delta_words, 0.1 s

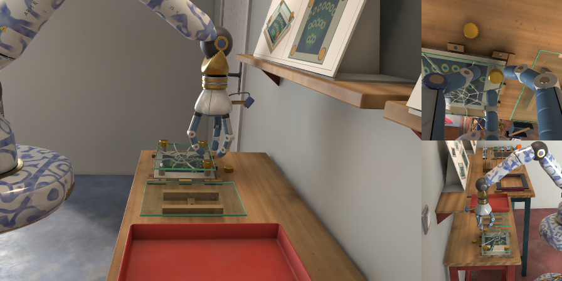R 18 264 806, 2 100 0, -25 1 -97, 38, tips 0 -27 147, 23 13 147, -23 13 147. Base. Camera 342, 2 29 96, 100 -6 0

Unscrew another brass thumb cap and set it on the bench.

R left 7 down 11 near 8 cw 28 tipleft 1t500499500i500500500m500500500 B500500500
